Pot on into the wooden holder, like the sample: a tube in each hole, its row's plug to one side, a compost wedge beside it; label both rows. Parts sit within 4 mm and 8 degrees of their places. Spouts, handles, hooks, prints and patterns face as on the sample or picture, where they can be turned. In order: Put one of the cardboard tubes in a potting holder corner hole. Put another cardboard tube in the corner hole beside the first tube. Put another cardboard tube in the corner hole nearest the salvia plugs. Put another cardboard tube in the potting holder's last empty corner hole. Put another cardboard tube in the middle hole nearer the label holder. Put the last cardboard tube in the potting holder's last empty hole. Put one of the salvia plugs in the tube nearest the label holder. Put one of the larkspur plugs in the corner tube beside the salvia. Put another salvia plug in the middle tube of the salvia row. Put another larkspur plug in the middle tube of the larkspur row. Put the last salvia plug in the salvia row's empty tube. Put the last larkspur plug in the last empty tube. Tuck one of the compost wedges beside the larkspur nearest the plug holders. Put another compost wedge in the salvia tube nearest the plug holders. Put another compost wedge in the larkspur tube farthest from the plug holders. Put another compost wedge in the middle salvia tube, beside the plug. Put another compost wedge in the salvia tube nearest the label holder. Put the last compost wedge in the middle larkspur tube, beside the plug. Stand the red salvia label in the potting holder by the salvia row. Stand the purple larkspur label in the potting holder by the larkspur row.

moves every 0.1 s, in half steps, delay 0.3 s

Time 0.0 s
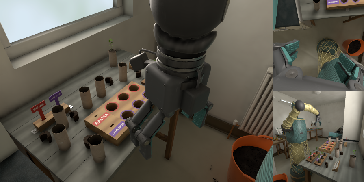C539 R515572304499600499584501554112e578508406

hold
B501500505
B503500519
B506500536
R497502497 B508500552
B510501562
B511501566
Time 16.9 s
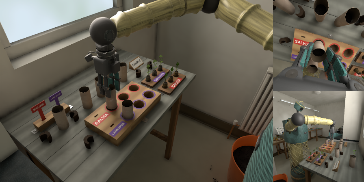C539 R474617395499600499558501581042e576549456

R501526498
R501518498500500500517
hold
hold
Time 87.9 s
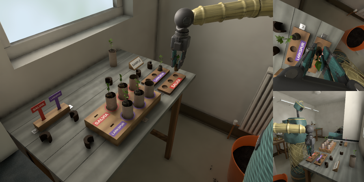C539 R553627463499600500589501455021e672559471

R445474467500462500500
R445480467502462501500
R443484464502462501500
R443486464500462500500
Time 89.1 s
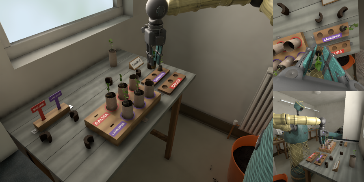C539 R520613443500600500593500536021e635548473

R443494464499462502500
R445498465499462502500
R448504470500464500500
R463512478500476500500
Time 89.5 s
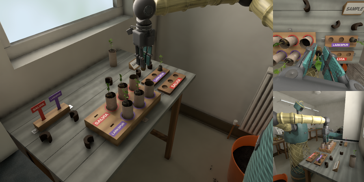C539 R506610435500600500577500564021e620546471

R480516488502490501500
R497510497
R501502498499500502500
hold
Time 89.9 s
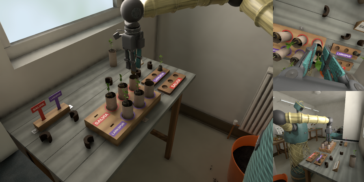C539 R496611429500600499559500581021e609546469

hold
R501506498
R502514499
R502518499
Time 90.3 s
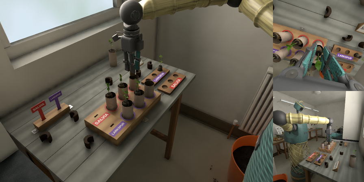C539 R495612428499600500558501581021e608546469

R502520501
R500522500e499518504
R501524498
R501520498
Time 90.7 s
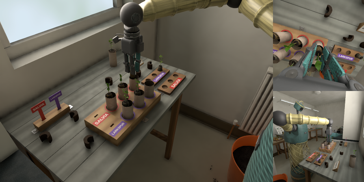C539 R495615428499600500558501581021e608547469

R500516500500500500518
R498508499
hold
hold
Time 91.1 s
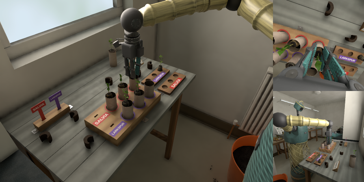C539 R496620428499600500558501581021e608550469

hold
hold
R501488498
R501472498
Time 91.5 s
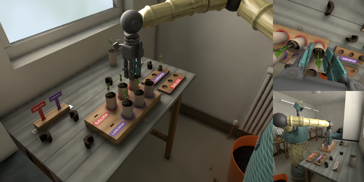C539 R495621428499600500558501581039e607551470

R500446500
R500428500500502500500
R505424505500514500500
R511436511500526500500
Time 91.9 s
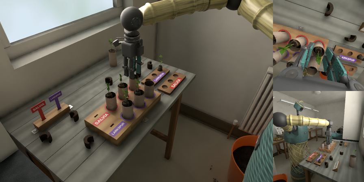C539 R496617428499600500558501581039e608549469

R521454529501534498500
R532474542501538498500
R538490550500540500500e549506511
R540500552500538500500
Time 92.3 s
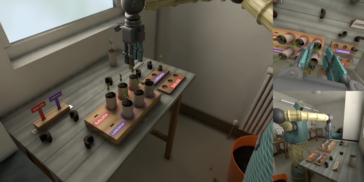C539 R497602430499600500568501573039e611542468

R540506552500538500500
R538510550500538500500
R538512550500538500500
R538514550500538500500
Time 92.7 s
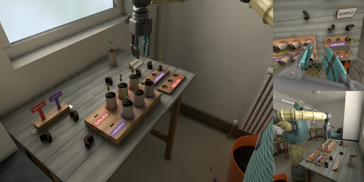C539 R505600441499600500586501550039e620542470

R538516550501538498500
R538516550501538498500
R536516549500538500500
R538518550500538500500
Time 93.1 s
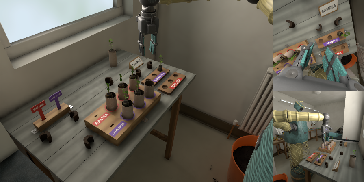C539 R514603452499600499597501524039e631544472

R539520548500538500500
R537522547500538500500e541520503
R535524547500538500500e539520502
R534530544501538498500e532522503
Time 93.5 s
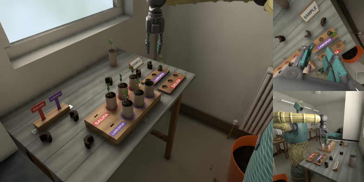C539 R521607462499600499600501499039e641546473

R532536542501538498500e529518501
R528544536500538500500
R520550526502538501500
R513558514502536501500
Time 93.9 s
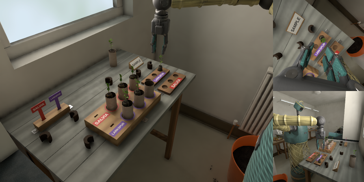C539 R529612472499600499596500471039e649550473

R505566505500522500500
R502566501500508500500
R500550500
R501530498
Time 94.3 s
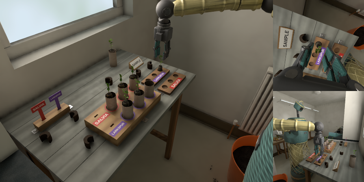C539 R534625478499600499582500443039e653554473

R499512498
hold
hold
hold
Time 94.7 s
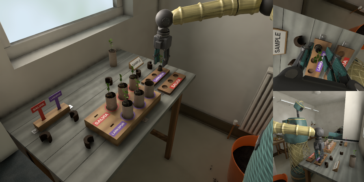C539 R534635478499600499582500442039e652557474

R501512498
R501524498
R500524500
R500516500
R499508498
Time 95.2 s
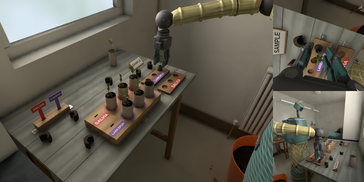C539 R534636478499600499582500442039e652558474

hold
hold
R500498500500502500480
hold
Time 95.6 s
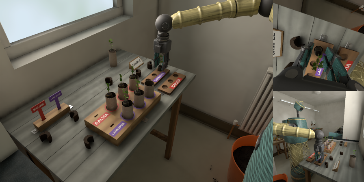C539 R534640478499600499582500442039e651559474

hold
hold
hold
hold
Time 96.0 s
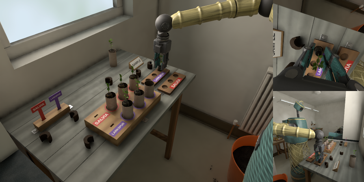C539 R534640478499600499581500441022e651559474

R499486498
R499470498500498500500e504496499
R501452498500488500500e509492498
R501440496501476498500e507486498
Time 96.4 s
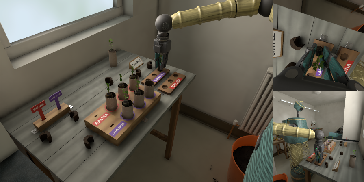C539 R534640478499600499581500442021e651559474

R494436484502468501500
R489444470500464500500
R484452458500462500500
R482462450500460500500
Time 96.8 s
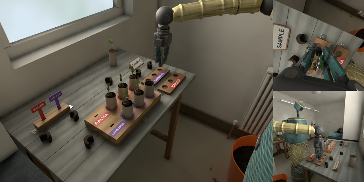C539 R534629478499600500588500452021e653557474

R480470443501460498500
R481476441501462498500
R479480440500462500500
R479482440500462500500
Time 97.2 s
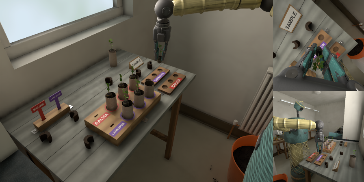C539 R530620469499600500598501479021e651553473

R479482439500460500500
R479484439498462499500e471498500
R479486439498462499500e469496500
R479490439500462500500e465494499
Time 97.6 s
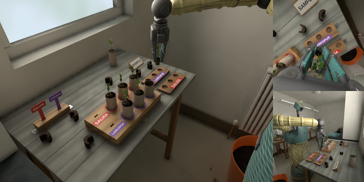C539 R526616456499600500600501507021e645549473

R479488439500460500500e466488497
R480488437500460500500e464490496
R477488438500462500500
R477490438500462500500
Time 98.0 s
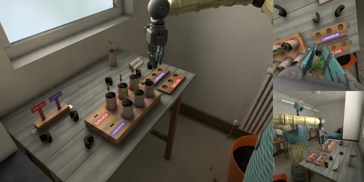C539 R522613445499600500595501532021e638548473

R479492439498462499500
R479492439498462499500
R479498439500462500500
R480504443500464500500
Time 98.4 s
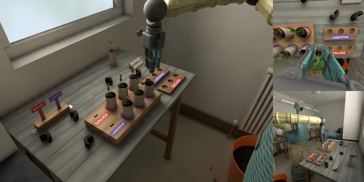C539 R517610430499600500579500561021e630545472

R486512459500476500500
R493516480499490502500
hold
R500502500498500499500
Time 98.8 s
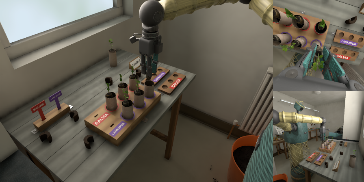C539 R513611417500600500560500580021e621544471

hold
R501500498
hold
R501506498
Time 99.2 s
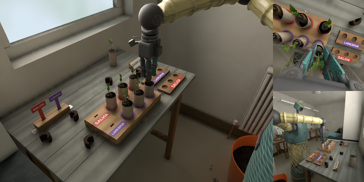C539 R512612416499600499558501581021e619544470

R499512498
R499518498
R500520500
R502522501e499518504
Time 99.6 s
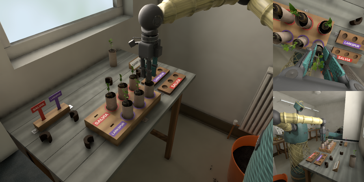C539 R513613416499600499558501581021e619545470

R500524500
R500522500
R499516498500500500518
R501508498
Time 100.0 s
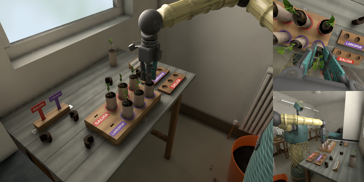C539 R513618416500600499558501581021e618547471

hold
hold
hold
hold
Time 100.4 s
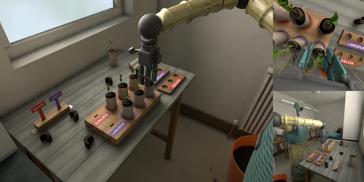C539 R512621416500600499558501581040e618549471

R501488498502500501512
R500472500
R498446499
R496426501500502500500
R491422504498514499500
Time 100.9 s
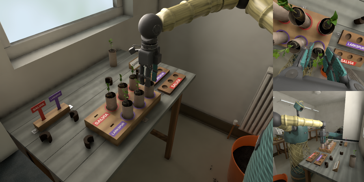C539 R513620416499600500558501581041e618548471

R480430511500526500500
R465446524500534500500
R452462533500538500500e472486490
R445482537500538500500
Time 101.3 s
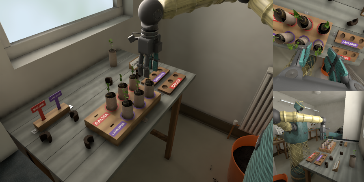C539 R512606416499600500562501579051e619542470

R440494538500538500500
R440504540500538500500
R440510540502538501500
R442516540502538501500
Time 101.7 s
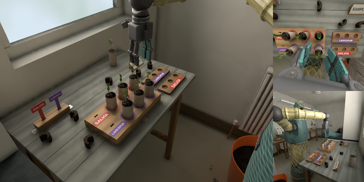C539 R502598423499600499580501560051e614538468

R442518540502538501500
R442522538501538502500
R442524538501538502500
R445528537502538501500
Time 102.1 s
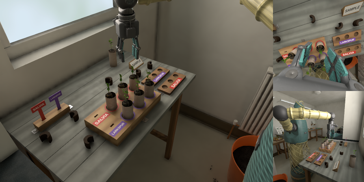C539 R490599431500600499594500534051e605537465

R447536535500538500500
R452546533499538502500e460530493
R457552530501538502500
R462558525502536501500
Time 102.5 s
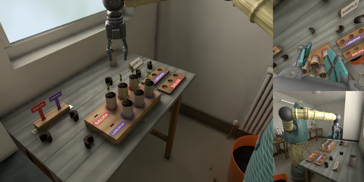C539 R479604439500600499599500510051e595539462

R468562520502536501500
R475568514502538501500
R482570512501538502500
R488568507501536502500
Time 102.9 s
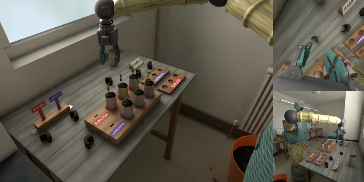C539 R468615446500600499598500479051e586544460

R495564505500534500500
R498548501500522500500
R498532499501510502500
R500514500501504502500
